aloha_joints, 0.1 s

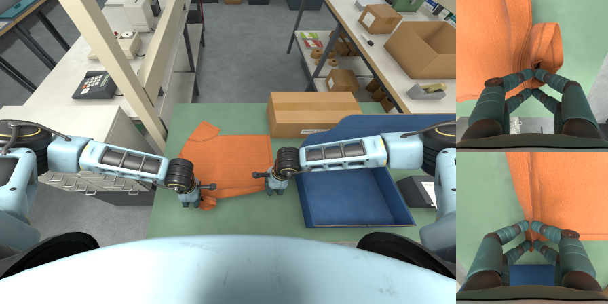R joints 77 46 -122 115 -120 58 -99, 335 -174 38, 0 0 -100, 100 0 0, 0, tips 19 -10 129, 19 5 127, -19 8 129, -19 -8 128. L joints 73 42 -119 124 -126 66 -86, 288 128 59, 1 1 -100, -100 0 -1, 0, tips 18 10 128, 19 -5 127, -19 -7 128, -19 7 128. Torso joints 807. Base. Head 0 60. Camera 120 0 690, 50 0 -87, 0 -100 0
[1.279, 0.725, -2.082, 2.163, -2.202, 1.157, -1.501, 0.00, 0.018, 0.010, 0.128, 0.019, -0.005, 0.127, -0.019, -0.007, 0.128, -0.019, 0.007, 0.128, 1.338, 0.805, -2.137, 2.011, -2.100, 1.012, -1.732, 0.00, 0.019, -0.010, 0.129, 0.019, 0.005, 0.127, -0.019, 0.008, 0.129, -0.019, -0.008, 0.128, 0.807, 0.000, 0.000, 0.000, 0.000, 1.050]

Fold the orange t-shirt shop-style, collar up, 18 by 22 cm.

[1.313, 0.729, -2.057, 2.147, -2.142, 1.164, -1.546, 0.00, 0.018, -0.007, 0.119, 0.019, 0.020, 0.111, -0.019, 0.019, 0.111, -0.019, -0.019, 0.111, 1.347, 0.802, -2.130, 1.999, -2.078, 1.013, -1.752, 0.00, 0.019, 0.008, 0.119, 0.019, -0.019, 0.112, -0.019, -0.019, 0.111, -0.019, 0.019, 0.112, 0.807, 0.000, 0.000, 0.000, -0.002, 1.049]
